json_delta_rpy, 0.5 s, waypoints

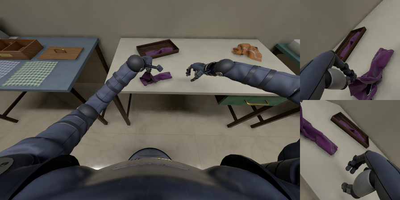R 595 -263 936, 16 6 -99, 93 34 17, 30, tips 15 24 124, 23 70 125, 7 69 125, -10 40 66, -21 39 60. L 623 5 967, 26 -7 -96, -92 26 -27, 0, tips 12 -43 124, 22 -46 124, 7 -52 127, -10 -43 56, -22 -42 51. Base. Head 0 57. Camera 120 -1 1402, 54 0 -84, 0 -100 0

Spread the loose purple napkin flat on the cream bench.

{"right": {"position": {"x": -0.3, "y": 0.3, "z": 0.3}, "grip": 0.32, "thumb": {"thumb_x": 0.1, "thumb_y": 0.1, "thumb_z": 0.0}, "index": {"index_x": 0.0, "index_y": 0.1, "index_z": 0.0}, "middle": {"middle_x": 0.0, "middle_y": 0.1, "middle_z": 0.0}, "ring": {"ring_x": -0.1, "ring_y": 0.3, "ring_z": 0.0}, "little": {"little_x": 0.2, "little_y": 0.0, "little_z": 0.3}}, "left": {"position": {"x": 23.6, "y": -30.5, "z": 22.9}, "rotation": {"roll": 0.7, "pitch": 4.4, "yaw": -11.3}, "thumb": {"thumb_x": 6.5, "thumb_y": -28.9, "thumb_z": -13.8}, "index": {"index_x": -2.8, "index_y": 12.6, "index_z": -5.2}, "middle": {"middle_x": -3.0, "middle_y": 16.9, "middle_z": -9.9}, "ring": {"ring_x": -0.1, "ring_y": -0.3, "ring_z": -0.2}, "little": {"little_x": 0.5, "little_y": 0.2, "little_z": 0.4}}, "base": {"forward": 0.2, "left": 0.0, "turn_left": 0.0}}
